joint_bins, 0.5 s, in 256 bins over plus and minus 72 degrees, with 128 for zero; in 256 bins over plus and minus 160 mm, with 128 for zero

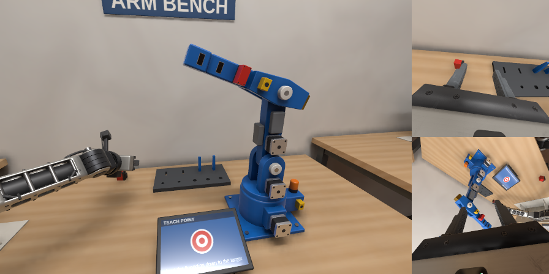R joints 143 48 -91 78 129 -92 -40, 424 -193 500, 41 51 -76, -91 17 -37, 62. L joints 55 74 -58 93 29 -45 59, 591 507 127, 82 33 -46, 35 -93 -4, 58. Torso joints 229. Base. Head 20 20. Camera 127 32 444, 88 32 -34, 34 -94 0

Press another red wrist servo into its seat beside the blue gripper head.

128 128 128 128 128 128 128 143 135 115 121 79 168 149 82 135 128 128 128 128 128 128
